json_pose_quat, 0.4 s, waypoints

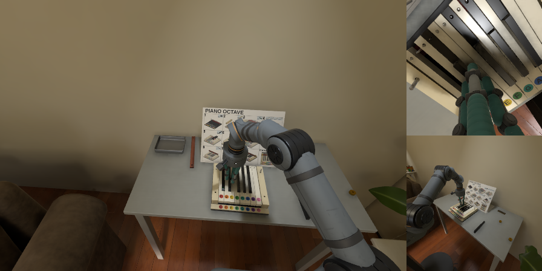R 554 88 64, 1 0 -100, 0 -100 0, 21. Base. Camera 24 176 799, 74 6 -67, 8 -100 0
{"arm": {"position": [0.554, 0.088, 0.064], "rotation": [0.000, -1.000, 0.002, -0.004], "gripper": 0.021}, "base": [0.000, 0.000, 0.000]}

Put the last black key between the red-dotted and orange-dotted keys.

{"arm": {"position": [0.554, 0.088, 0.077], "rotation": [0.000, -1.000, 0.002, -0.006], "gripper": 0.033}}
